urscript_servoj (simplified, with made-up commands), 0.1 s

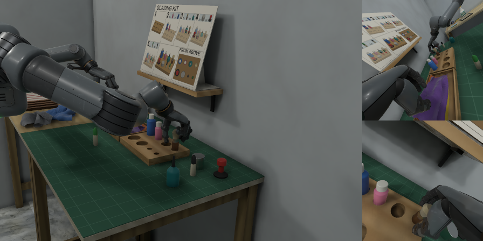R joints 46 57 -64 108 31 -61 78, 616 -146 71, 2 11 -99, 100 -9 1, 48, tips 17 14 124, 26 78 125, 6 78 125, -13 42 61. L joints 4 64 -2 117 94 -57 -33, 528 272 147, 15 -21 -97, -55 79 -25, 28, tips 17 -24 123, 26 -69 125, 6 -69 124, -13 -40 66. Torso joints 651. Base. Camera -39 -1109 531, 55 77 -32, 82 -56 5
right: servoj([0.7986, 0.9979, -1.1206, 1.8907, 0.5396, -1.0697, 1.3656])
right: rq_move(128)
right: set_thumb([0.017, 0.014, 0.124])
right: set_index([0.026, 0.078, 0.125])
right: set_middle([0.006, 0.078, 0.125])
right: set_ring([-0.013, 0.042, 0.061])
left: servoj([0.0618, 1.1248, -0.0319, 2.0406, 1.6369, -1.0031, -0.5826])
left: rq_move(179)
left: set_thumb([0.017, -0.024, 0.123])
left: set_index([0.026, -0.069, 0.125])
left: set_middle([0.006, -0.069, 0.124])
left: set_ring([-0.013, -0.040, 0.066])
set_torso([0.651])
set_base([0.000, 0.000, 0.0000])

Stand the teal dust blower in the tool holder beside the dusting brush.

right: servoj([0.8519, 1.0426, -1.1082, 1.9414, 0.6188, -1.1113, 1.3377])
right: rq_move(110)
right: set_thumb([0.017, 0.010, 0.124])
right: set_index([0.027, 0.082, 0.125])
right: set_middle([0.006, 0.082, 0.124])
right: set_ring([-0.013, 0.041, 0.066])
left: rq_move(180)
set_base([0.000, 0.000, 0.0001])
